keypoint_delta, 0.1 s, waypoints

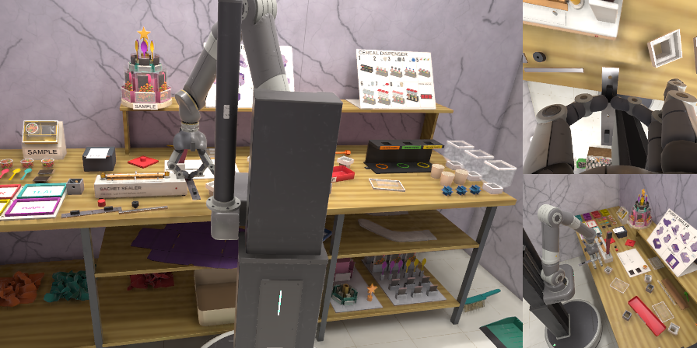R -216 608 1339, -1 100 1, 95 1 32, 3, tips 0 -16 159, 30 103 173, 0 11 160, -30 105 172. Base. Camera 739, 3 40 92, 100 -7 0

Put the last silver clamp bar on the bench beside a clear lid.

R599530532506500508498500484t500509494i500506496m500486491r500504497 B500500501
